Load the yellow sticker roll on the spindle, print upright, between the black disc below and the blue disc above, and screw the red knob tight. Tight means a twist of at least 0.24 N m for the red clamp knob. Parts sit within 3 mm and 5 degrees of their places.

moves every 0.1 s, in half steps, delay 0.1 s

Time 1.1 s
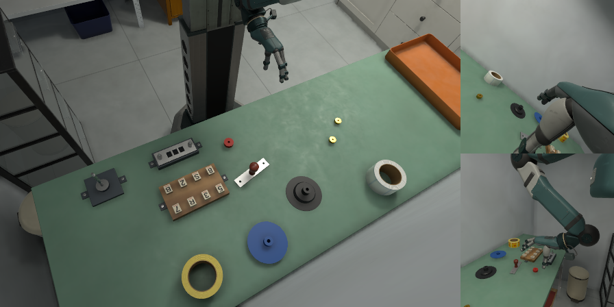C562 R545669415523588459537453419096t515488623i521606624m504606625e547573401

hold
Rm500498500
Ri498500500m500481499
Ri496500500m500456485
Ri495500500m501446462
Rm502460457
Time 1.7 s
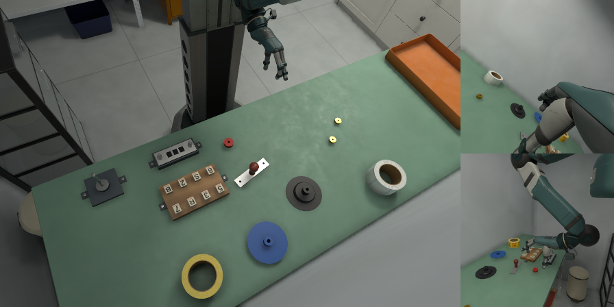C562 R545669415523588460537453419085t515488623i518605624m504571617e547573401

Ri498500500m502483470
Rm501496488
Rm500499494
Rt500501500i500499500m500500495
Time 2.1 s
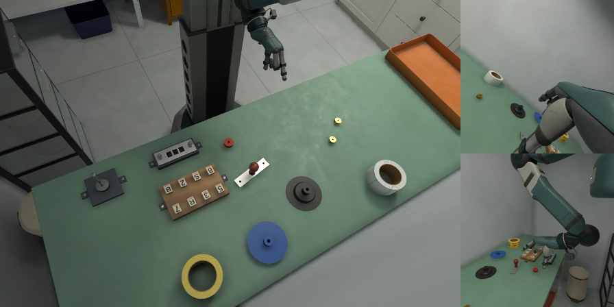C562 R545669415523588460537453419072t515488623i516605624m506544579e547573401

R500494494502502499500t500512501i500489501
R502484485503504497500t500513501i500487501
R504470472507508494500t500514501i500485501
R506458458510512491500t500513500i500486500
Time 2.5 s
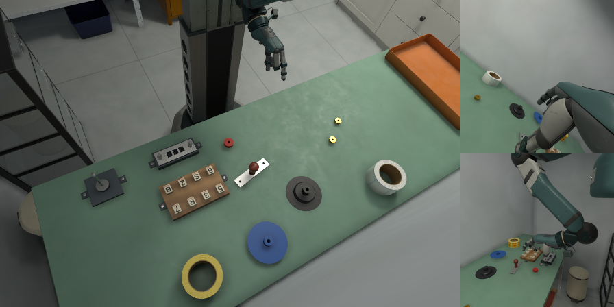C562 R545667413524589461534454418054t515499624i516593625m506544574e547571401

R508444443512516486500t500513500i500487500
R509430433514520483500t500505500i500497500
R509424426515522481500t501517499i501485499m500500498
R509420424516522478500t500503500i500498500m500500501
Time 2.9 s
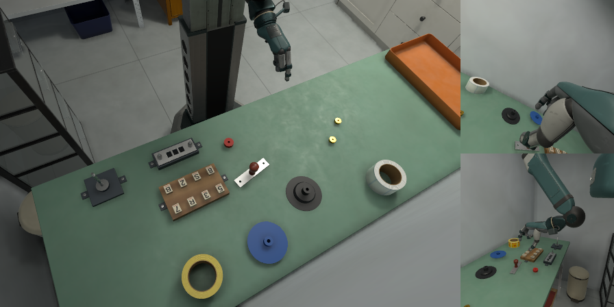C562 R547655400529589466519460410035t515512624i516581625m506544574e543549399

R510420422516524476500i500498500m500500501
R508420422516524476500t499496500i499505500m500500501
R509422424515524475500
R509422424513522475500
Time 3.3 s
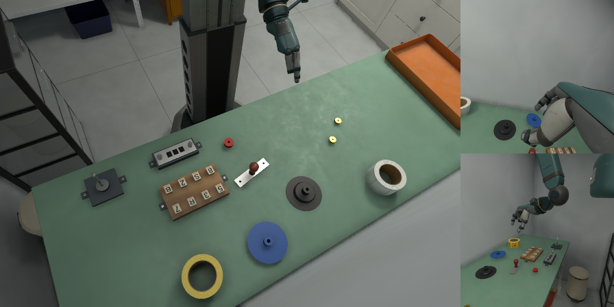C562 R550638384539587471497470405030t515515624i515577625m506544575e535519406

R509422424511522476500
R509422424511522474500
R507424425511522474500
R508422422508522472500
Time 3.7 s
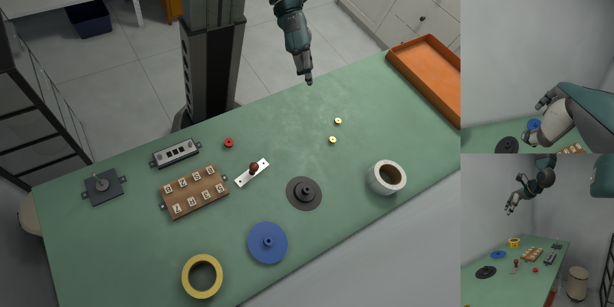C562 R553621368551581471476481405031t515515624i515578625m506544575e528500419

R509424424507520473500
R507426427505520475500
R507430433506518477500
R507438439504514480500
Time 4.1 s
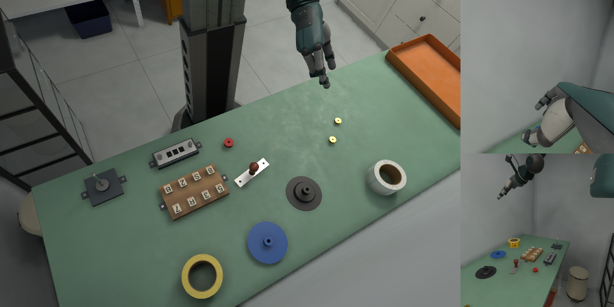C562 R555605353561572467459492409031t515515624i515578625m506544575e524491428

R504450451502512485500
R503462461500508487500
R504470472499506490500
R502480480500504494500
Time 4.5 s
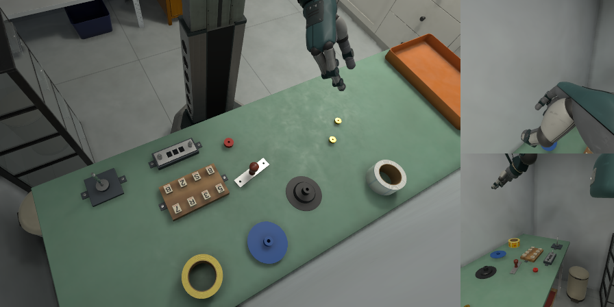C562 R557595343566566463452499412031t515515624i515578625m506544575e522488432

R501488489
R499496496
hold
hold
hold
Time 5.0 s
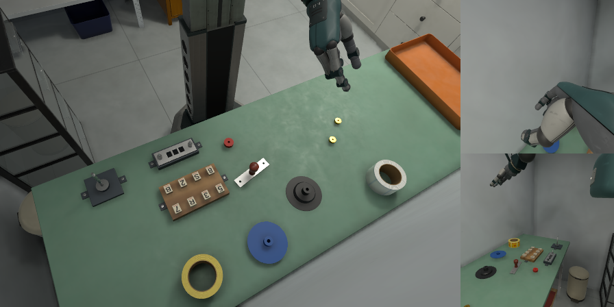C562 R557593341566565462451500413031t515515624i515578625m506544575e521487433

R500502500
R500506500e500508500
R500514500e500514500
R500520500e500522500
R500526500e500528500
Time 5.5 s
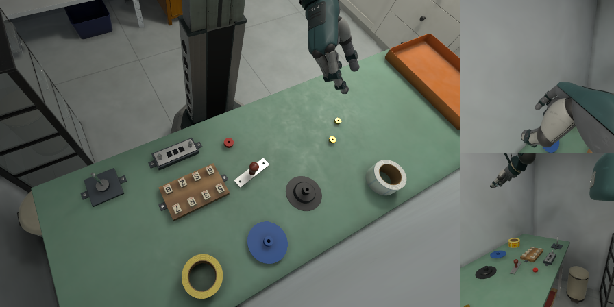C562 R557595341566565462451500413031t515515624i515578625m506544575e521489433

R500534500e500534500
R500540500e500540500
R500544500e501544498
R500550500e502546493
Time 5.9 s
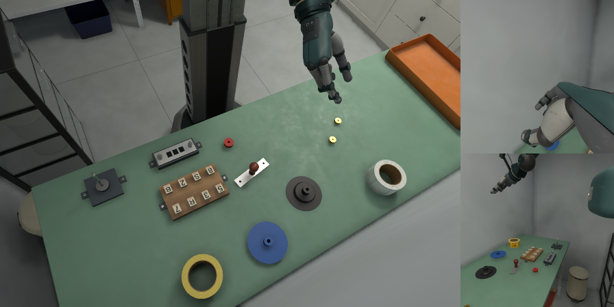C562 R557602341566565462451500413031t515515624i515578625m506544575e522496433

R500548500e502546493
R499546498e501544496
R500540500e500542500
R498540501e499540502
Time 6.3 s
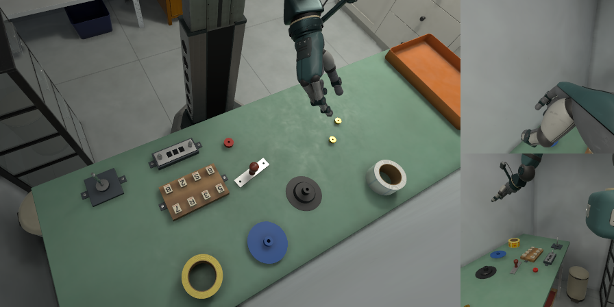C562 R557613341566565462451500413031t515515624i515578625m506544575e522505432

R498540501e499542502
R500542500e500544500
R500542500e500542500
R500540500e500542500
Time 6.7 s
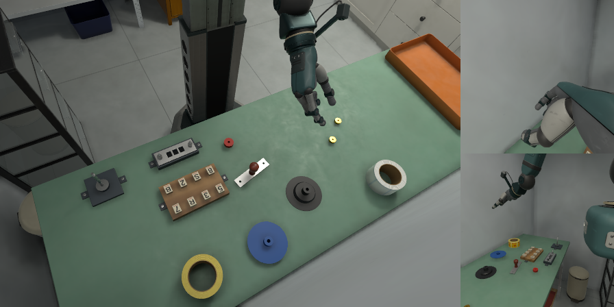C562 R557621341566565462451500413031t515515624i515578625m506544575e522514432

R500542500e500542500
R500542500e500542500
R500544500e499544498
R500542500e500542500
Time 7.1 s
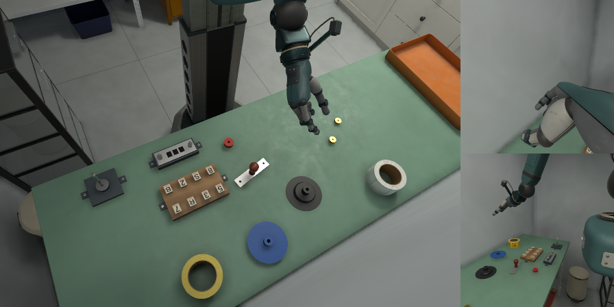C562 R557630341566565462451500413031t515515624i515578625m506544575e522523432

R500540500e500542500
R500538500e500540500
R500540500e500540500
R500540500e500540500
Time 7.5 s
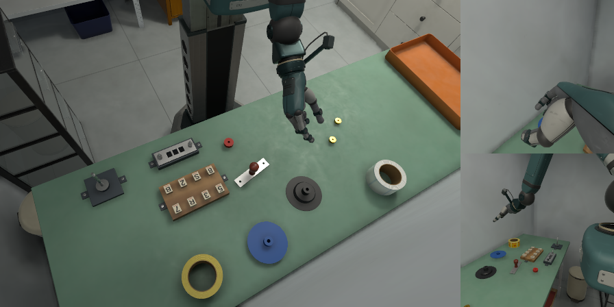C562 R557639341566565462451500413031t515515624i515578625m506544575e522532432

R498540501e500542500
R498540501e500540500
R500540500e500540500
R500540500e500540500
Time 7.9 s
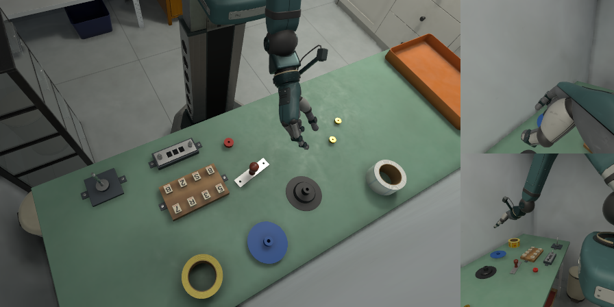C562 R557648341566565462451500413031t515515624i515578625m506544575e522541432

R500540500e500540500
R500538500e500540500
R500538500e500540500
R500538500e501540502
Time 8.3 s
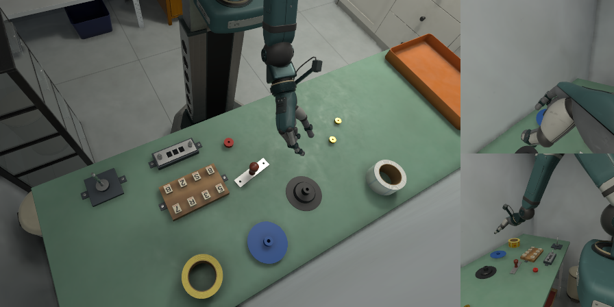C562 R557656341566565462451500413031t515515624i515578625m506544575e522549432

R500540500e500542500
R500542500e499542498
R500540500e500540500
R500540500e500540500
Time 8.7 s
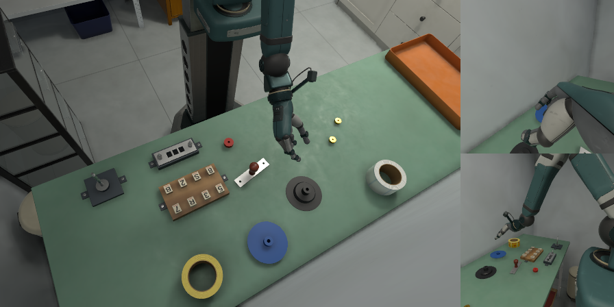C562 R557665341566565462451500413031t515515624i515578625m506544575e522558432

R500538500e500540500
R500538500e500540500
R499540498e500540500
R498540501e500542500
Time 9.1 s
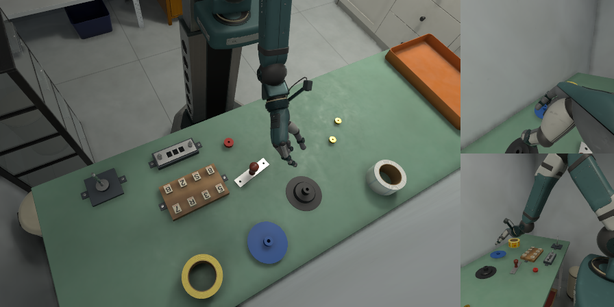C562 R557673341566565462451500413031t515515624i515578625m506544575e522566432

R498540501e500542500
R500542500e500542500
R500544500e500544500
R500540500e499542502
